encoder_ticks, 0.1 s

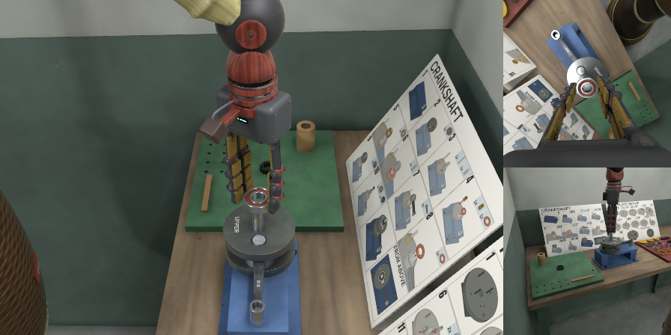R joints 16 13 30 89 0 47 -52, 583 -155 204, 0 0 -100, -60 80 0, 45. Torso joints 302. Camera 418 -713 743, 21 74 -64, 95 -31 -4
2227,2201,2391,3061,2048,2585,1453,45,302

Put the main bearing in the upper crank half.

2228,2202,2393,3062,2048,2581,1452,35,302
